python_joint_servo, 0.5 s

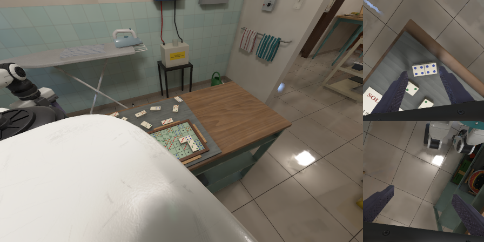R joints 118 52 -90 126 -63 97 -104, 322 -188 271, 0 0 -100, 0 100 0, 128. L joints 92 131 -103 65 94 -79 -124, -31 764 60, 1 -1 -100, 85 52 0, 68. Torso joints 361. Base. Head 49 46. Camera 123 61 531, 46 52 -72, 75 -66 0
right.servo_j([2.056, 0.902, -1.566, 2.203, -1.099, 1.699, -1.809])
right.gripper.move(0.128)
left.servo_j([1.607, 2.279, -1.795, 1.140, 1.640, -1.386, -2.164])
left.gripper.move(0.068)
torso.move(0.361)
base.move(0.000, 0.000, 0.000)
head.move(0.850, 0.804)

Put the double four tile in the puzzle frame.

left.servo_j([1.646, 2.261, -1.862, 1.120, 1.631, -1.340, -2.162])
head.move(0.847, 0.803)
